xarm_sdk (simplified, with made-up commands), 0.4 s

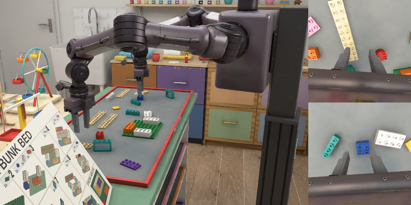R 601 -185 60, 0 0 -100, 33 -94 0, 44. L 545 361 70, 0 0 -100, -10 -99 1, 40. Base. Camera -184 1219 530, 43 -85 -32, -89 -45 0
right.set_servo_cartesian([601.3, -185.1, 59.8, 179.8, -0.1, 19.3])
right.set_gripper_position(343)
left.set_servo_cartesian([544.6, 361.2, 70.5, 179.7, 0.2, -5.7])
left.set_gripper_position(312)
base.move(0.0, 0.0, 0.0)

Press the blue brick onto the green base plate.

right.set_servo_cartesian([601.6, -185.4, 59.4, 179.9, 0.0, 19.3])
left.set_servo_cartesian([567.4, 395.6, 62.1, 180.0, 0.1, 9.4])
base.move(0.0, 0.1, 0.0)
